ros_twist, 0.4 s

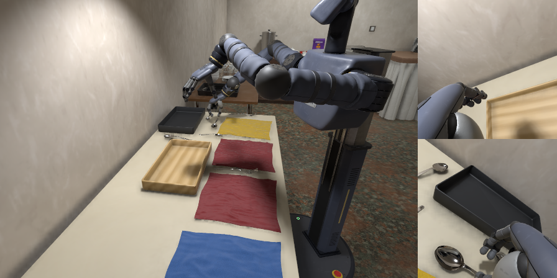R 387 -554 869, 2 6 -100, 94 -35 0, 26, tips 15 26 124, 24 67 125, 6 67 125, -10 40 66, -21 39 60. L 547 -72 1130, 0 0 -100, -100 0 0, 96, tips 15 12 123, 21 -106 124, 4 -106 125, -13 -107 122, -28 -104 102. Base. Camera 685 865 1409, -16 -88 -44, -98 18 -1

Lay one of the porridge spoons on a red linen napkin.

right_twist: {linear: {x: 0.000, y: -0.001, z: -0.036}, angular: {x: 0.00, y: 0.00, z: 0.00}}
right_gripper: {position: 0.026}
right_thumb: {thumb_x: 0.000, thumb_y: 0.000, thumb_z: 0.000}
right_index: {index_x: 0.000, index_y: 0.000, index_z: 0.000}
right_middle: {middle_x: 0.000, middle_y: 0.000, middle_z: 0.000}
right_ring: {ring_x: 0.000, ring_y: 0.000, ring_z: 0.000}
right_little: {little_x: 0.000, little_y: 0.000, little_z: 0.000}
left_twist: {linear: {x: 0.000, y: 0.000, z: 0.000}, angular: {x: 0.00, y: 0.00, z: 0.00}}
left_gripper: {position: 0.096}
left_thumb: {thumb_x: 0.000, thumb_y: 0.000, thumb_z: 0.000}
left_index: {index_x: 0.000, index_y: 0.000, index_z: 0.000}
left_middle: {middle_x: 0.000, middle_y: 0.000, middle_z: 0.000}
left_ring: {ring_x: 0.000, ring_y: 0.000, ring_z: 0.000}
left_little: {little_x: 0.000, little_y: 0.000, little_z: 0.000}
cmd_vel: {linear: {x: 0.000, y: 0.000}, angular: {z: 0.000}}
